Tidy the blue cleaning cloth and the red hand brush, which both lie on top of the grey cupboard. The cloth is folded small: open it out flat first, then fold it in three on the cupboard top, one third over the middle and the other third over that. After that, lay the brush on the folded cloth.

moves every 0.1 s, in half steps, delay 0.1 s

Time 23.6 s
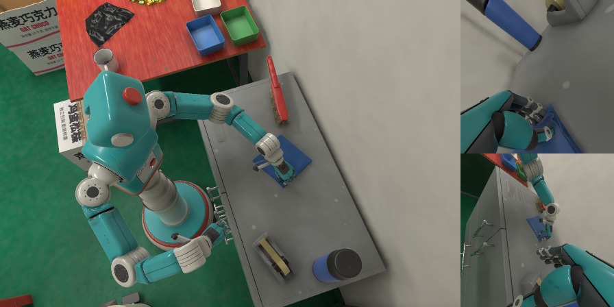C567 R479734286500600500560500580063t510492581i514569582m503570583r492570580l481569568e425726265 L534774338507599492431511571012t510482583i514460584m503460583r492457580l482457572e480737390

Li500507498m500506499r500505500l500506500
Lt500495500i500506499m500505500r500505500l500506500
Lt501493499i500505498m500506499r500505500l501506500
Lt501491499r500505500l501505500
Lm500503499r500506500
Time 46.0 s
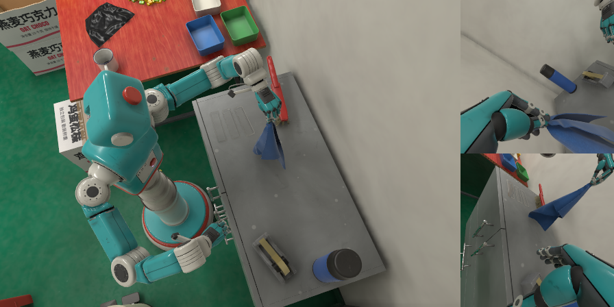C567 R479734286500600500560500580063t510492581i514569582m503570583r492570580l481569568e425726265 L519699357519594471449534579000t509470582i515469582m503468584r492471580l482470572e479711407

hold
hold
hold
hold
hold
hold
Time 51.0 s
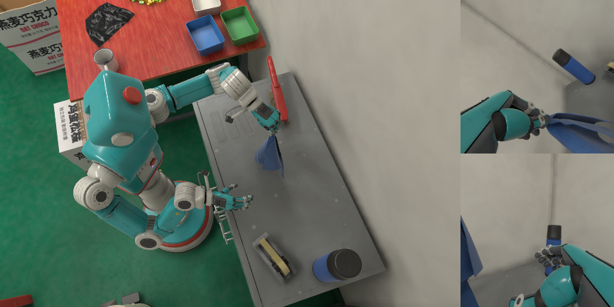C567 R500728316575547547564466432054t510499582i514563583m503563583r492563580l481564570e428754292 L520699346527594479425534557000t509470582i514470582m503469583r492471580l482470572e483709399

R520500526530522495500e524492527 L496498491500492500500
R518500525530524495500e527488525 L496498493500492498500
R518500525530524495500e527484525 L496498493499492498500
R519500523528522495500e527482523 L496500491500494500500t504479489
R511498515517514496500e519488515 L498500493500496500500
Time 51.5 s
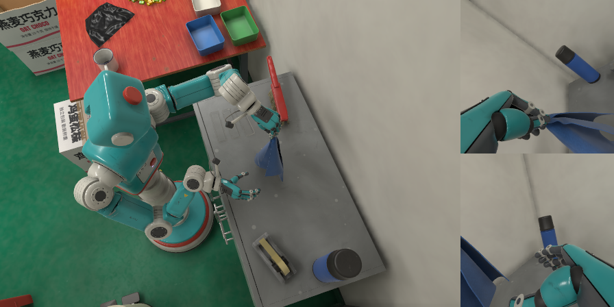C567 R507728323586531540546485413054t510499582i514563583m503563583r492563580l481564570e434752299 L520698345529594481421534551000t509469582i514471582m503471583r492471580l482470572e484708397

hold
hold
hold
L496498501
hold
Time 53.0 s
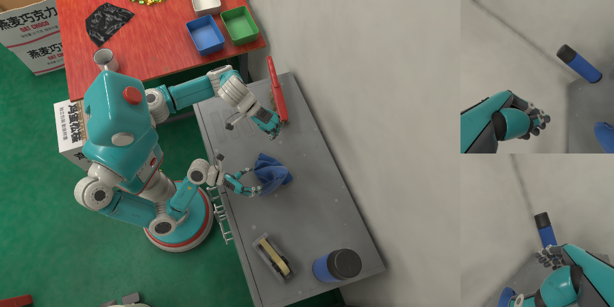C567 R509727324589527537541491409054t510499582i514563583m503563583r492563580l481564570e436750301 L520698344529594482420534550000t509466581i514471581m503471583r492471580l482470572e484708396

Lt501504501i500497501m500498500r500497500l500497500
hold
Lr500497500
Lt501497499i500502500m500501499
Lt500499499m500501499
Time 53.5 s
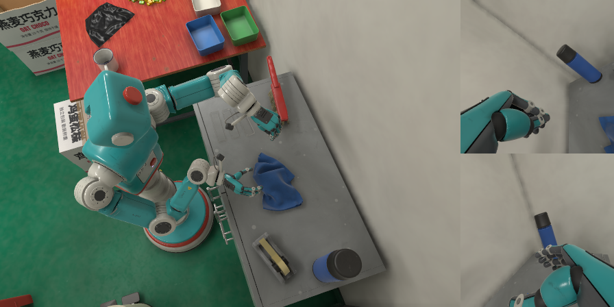C567 R509727324589527537541491409054t510499582i514563583m503563583r492563580l481564570e436750301 L520698344529594482420534550000t509466581i514469582m503469583r492469580l482467572e484708396

Li500501499
Lt500503500i500499500m500500499
Lt499502500i500499500
hold
Lt499500500i501499500
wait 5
Lt498501499i501499500
hold
Lt498500499
Rt500503500i500496500m500496500r500497500 Lt498498499m500501500
R487496484491494502500t500505500i500494500m500495500r500495500l500492502 L495508495500494500500t498503501i502496501m500497501r500496501l499496500
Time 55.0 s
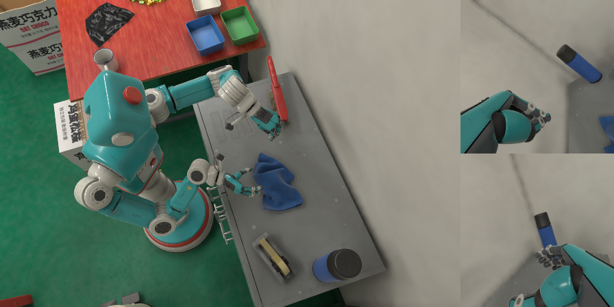C567 R509727324589527537541491409054t510499582i514563583m503563583r492563580l481564570e436750301 L520698344529594482420534550000t509467579i516470582m502469582r492468580l482467572e484708396

R475494467479486503500i500494500m500495500r500495500 L495520488500486500500t497514502i502487503m500488501r499489501l498488501
R470492457472480505500t500504500i500494500m500495500r500495500 L494526484500482500500t497524501i502479503m500482501r499481501l499482500
R468490455469480507500t500505500m500496500r500495500 L494526484500482500500t498524501i502479503r500486500
R468490457469480507500t500503500m500499500 L493526486500482500500i500486500m501488500r501492499l501491499
R467490459470480505500t501516498i500492499m500496499e472474429 L494526484500482500500t501506500i499489499r501495499l501494499
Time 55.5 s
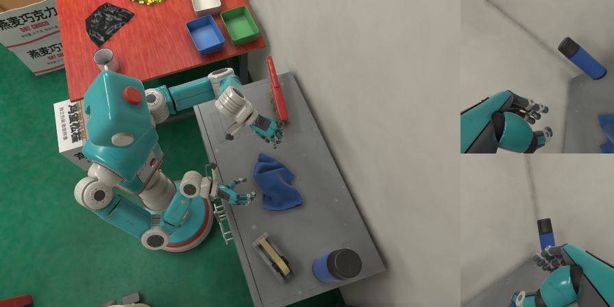C567 R503726317583537542552477418040t510505582i514554583m503555583r492556580l481556572e432750289 L520704341531594485415534540021t507486581i518455585m502453583r491452582l481451573e485710395

R467490459470478505500t500503500i500498500m500499500 L494526484500480500500i499493499
R467490459469480507500t500499500i500502500 L492526482500480500500t501500501i498494499m500499500e505502481
R467490459469480507500 L492526483500482498500t501500501i498496499
R469490459469480507500 L492526483500482498500i499497499
R469490459470480505500 L492526482500482500500t501500500i499497498
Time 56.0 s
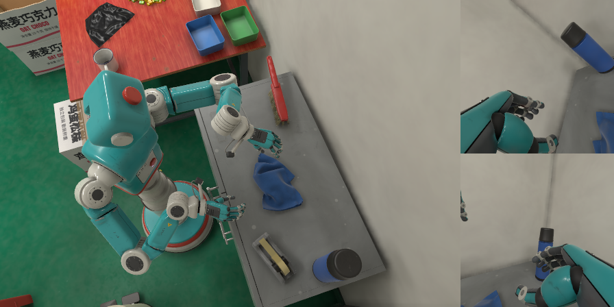C567 R495725306572554544568460438034t510509582i514553582m503554583r492554580l481556572e423741272 L519711337533594491409534525034t508492582i515447585m503447583r492447581l482445572e486712391

R469490459472480505500 L492524482500482500500t501500500
R469492459471480507500 L492524482500480498500t502499500i499499498
R471492460469478507500 L492524482500480498500i500501498
R474492463472476505500 L490524481500482500500i500502499
R479494470478474507500 L490524481500482500500
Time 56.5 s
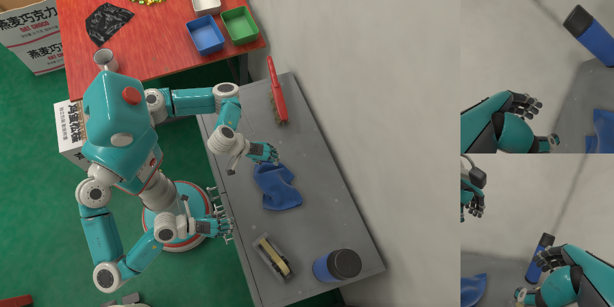C567 R487723294560570539580451465036t510508582i514554582m503554583r492554580l481556572e411730260 L518718332535594497407535509034t510491582i514446583m503447583r492447581l482445572e487714383

R482494473480472507500 L492524483500482498500
R484494473478470507500 L494526484500480498500
R486496474478470507500 L492526482500480500500
R486496474478472507500 L492526482500482500500e500494469
R484494473478472507500 L492524482500482500500e500476475
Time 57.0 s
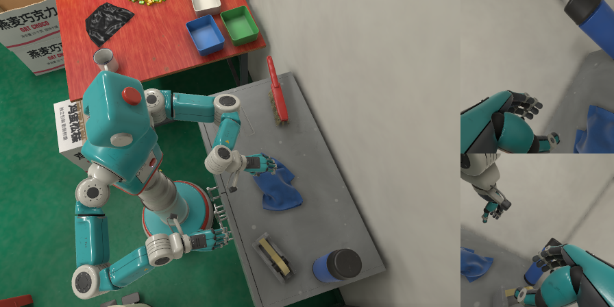C567 R483722286546581537588452497036t510508582i514554582m503554583r492554580l481556572e403721257 L516725327536593503407536492033t510491582i514447583m503447583r492447581l482445572e487717375

R484494475478470507500 L494524484500482500500e499472473
R484494475480470507500 L494524484500482500500e497476472
R485496478480470507500 L494524484500482498500e495480464
R485496478478470507500 L492524483500480498500e493486463
R485494476478470507500 L492524483498480500500e491490463
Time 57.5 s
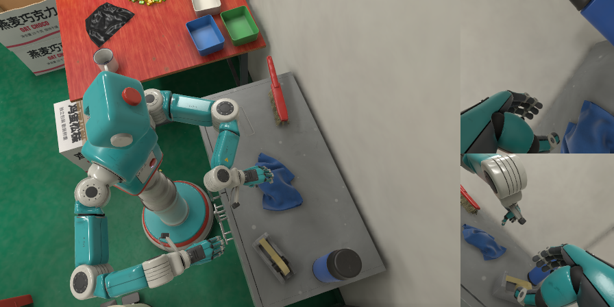C567 R479721278531590531587460529036t510508582i514554582m503554583r492554580l481556572e404718256 L515732322535593510410536477033t510491582i514447583m503447583r492447581l482445572e487711367

R484494475478470507500 L494524484498482500500e489494462
R484496475478470507500 L493524486500482500500e487498460
R485496476478470507500 L491524485500482498500e486502459
R485494478478472507500 L494524484500482498500e484510459
R489494487484480504500 L494516490500488500500e487504470
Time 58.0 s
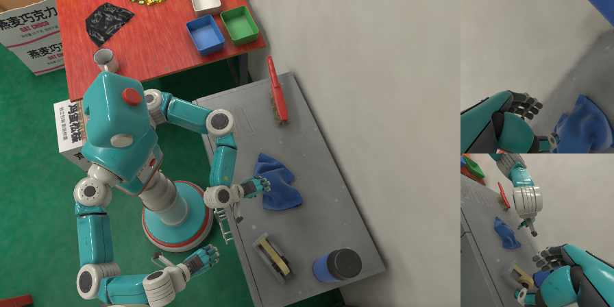C567 R475720270518596519577474558036t510508582i514554582m503554583r492554580l481556572e410716257 L513739317534593516416537461033t510491582i514447583m503447583r492447581l482445572e484710358

L496506499e494504484
hold
hold
hold
hold
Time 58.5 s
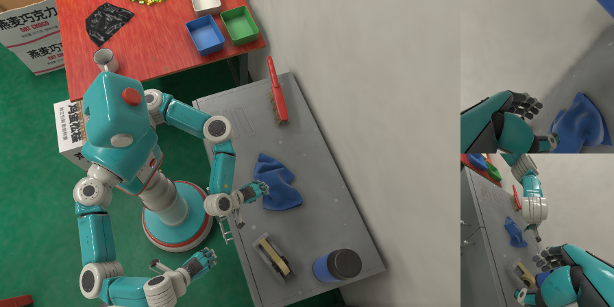C567 R473720268515598514572479567036t510508582i514554582m503554583r492554580l481556572e411714257 L513741315533593518418537457033t510491582i514447583m503447583r492447581l482445572e483710354

hold
R499500506 L499500506
R500500506 L500500506
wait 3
R497502503 L497502503
R497514503e516528504 L497514503e499516496
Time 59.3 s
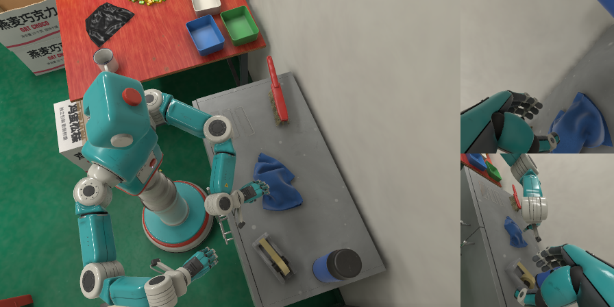C567 R474720268515598514572479566036t510508582i514554582m503554583r492554580l481556572e412714257 L513741316533593518418537457033t510491582i514447583m503447583r492447581l482445572e483710355

R499532504e523554506 L499532504e501530494
R501546502e523568506 L500546502e503540495
R500548502e519568505 L500548502e503542495
R497544503e519564505 L499544504e503540495
R497538505e519556505 L497536503e505536497
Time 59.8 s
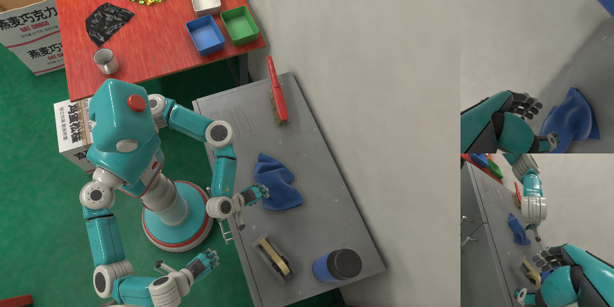C567 R474729268515598514572479566036t510508582i514554582m503554583r492554580l481556572e415727258 L513750315533593518418537457033t510491582i514447583m503447583r492447581l482445572e483718354

R497526505e522548503 L497526503e505530497
Re519528505
hold
L497496505
L497500505
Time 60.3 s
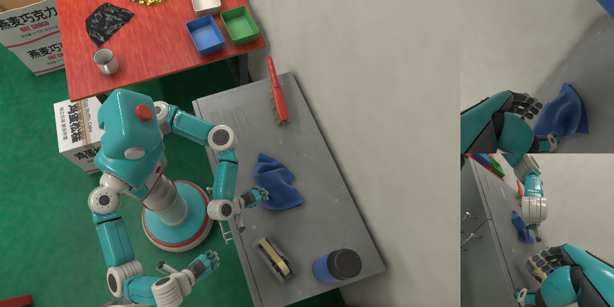C567 R474735268515598514572479566036t510508582i514554582m503554583r492554580l481556572e418737259 L513756315533593517418537457033t510491582i514447583m503447583r492447581l482445572e484723354

hold
hold
L500512500500496498500
L503530497501492496500e490516475
L507544496503490495500e485518469
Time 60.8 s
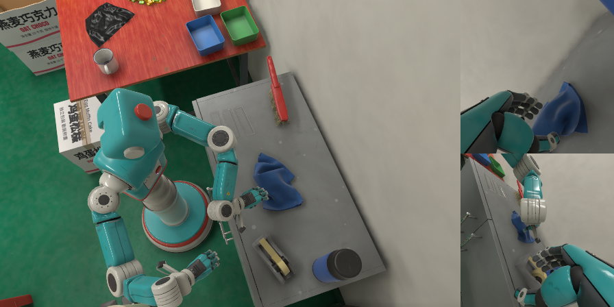C567 R474735268515598514572479566036t510508582i514554582m503554583r492554580l481556572e418737259 L513758315534592518419538456033t510491582i514447583m503447583r492447581l482445572e484724354

L509546496504492493500
L510544501501494494500
L513544507
L512538511
L510528511
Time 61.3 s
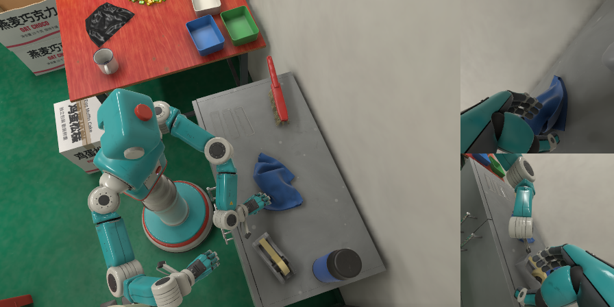C567 R474735268515598514572479566036t510508582i514554582m503554583r492554580l481556572e418737259 L517770315536591522423542452033t510491582i514447583m503447583r492447581l482445572e481730349

L504516509
L500506506
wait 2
Lt500499500i500501500m500502500r500501500l500502500
Lt500495500i500505500m500505500r500505500l500506500
Lm500505500
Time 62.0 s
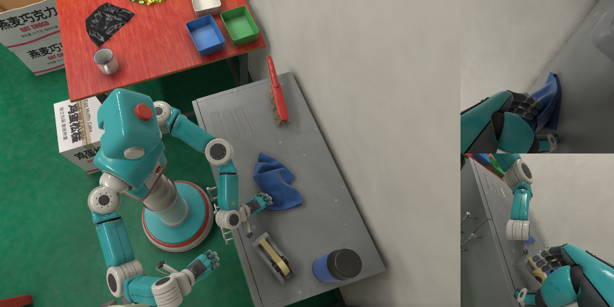C567 R474735268515598514572479566036t510508582i514554582m503554583r492554580l481556572e418737259 L518773315536591522423542452032t510490582i514448583m503448583r492448581l481446572e481733349

Lt500495500i500505500m500505500r500506500l500506500
Lt500496500i500505500m500506500r500506500l500505500
Lt500497500i500505500m500506500r500506500l500505500
Lt500496500i500505500m500506500r500506500l500505500
Lt500496500i500505500m500506500r500506500l500505500
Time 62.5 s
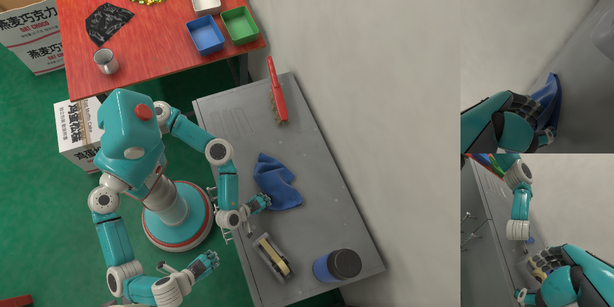C567 R474735268515598514572479566036t510508582i514554582m503554583r492554580l481556572e418737259 L518773315536591522423542452017t510484582i514456583m503457583r492457581l481455572e481733349

Lt500496500i500505500m500506500r500506500l501505500
Lt500496500i500505500m500506500r500506499l501505500
Lt500496500i500505500m500506499r500506499l500505500
Lt500496500i500505500m500506499r500506500l500505500
Lt499496500i500506500m500506500r500505500l500505500
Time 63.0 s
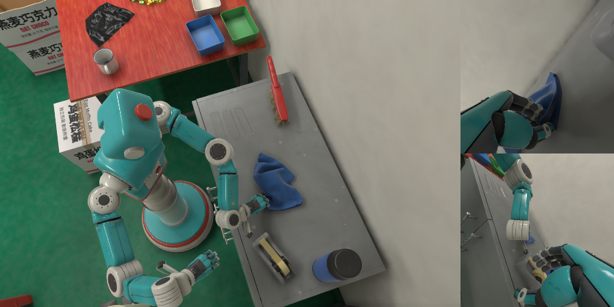C567 R474735268515598514572479566036t510508582i514554582m503554583r492554580l481556572e418737259 L518773315536591522423542452004t510478582i514463583m503466583r492466580l482463572e481733349

Lt499495500i500506499r500505500l500505500
Lt500495500i500506498m500504500l501505500
Lt500493500
Lt500492499
Lt500491499
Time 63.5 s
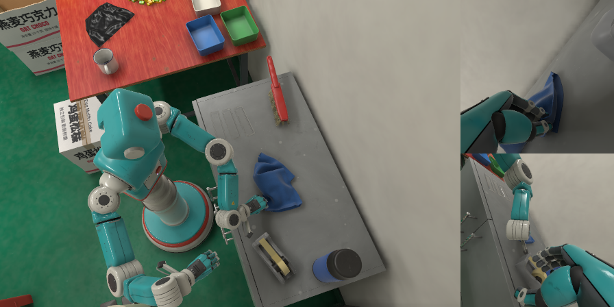C567 R474735268515598514572479566036t510508582i514554582m503554583r492554580l481556572e418737259 L518773315536591522423542452000t510476584i515468582m502470584r492471580l482470572e481733349

Lt501489496m501504497
Lt502479492i498509496m501506496
Lt503472487i497513494m501509495
hold
hold
Li497513493m501510494
